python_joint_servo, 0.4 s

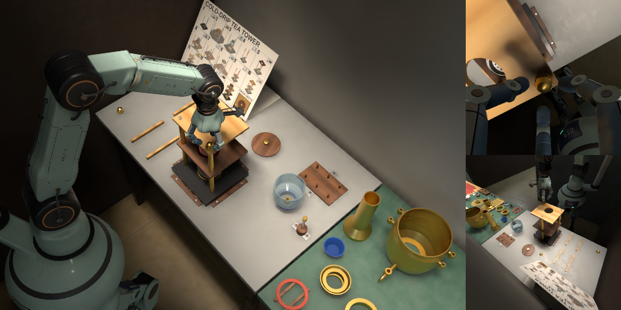R joints 34 14 105 5 55 139, 376 -249 1055, 0 0 -100, -100 -8 0, 41, tips 0 -28 146, 25 15 147, -25 14 147. Torso joints 290. Base. Camera -377 -677 2256, 51 24 -83, 43 -90 1
arm.servo_j([0.589, 0.250, 1.836, 0.085, 0.954, 2.430])
arm.gripper.move(0.041)
arm.move_thumb(0.000, -0.028, 0.146)
arm.move_index(0.025, 0.015, 0.147)
arm.move_middle(-0.025, 0.014, 0.147)
torso.move(0.290)
base.move(0.000, 0.000, 0.000)

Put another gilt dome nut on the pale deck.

arm.servo_j([0.578, 0.244, 1.823, 0.082, 0.975, 2.392])
arm.gripper.move(0.043)
arm.move_thumb(0.000, -0.032, 0.146)
arm.move_index(0.028, 0.016, 0.147)
arm.move_middle(-0.028, 0.016, 0.147)
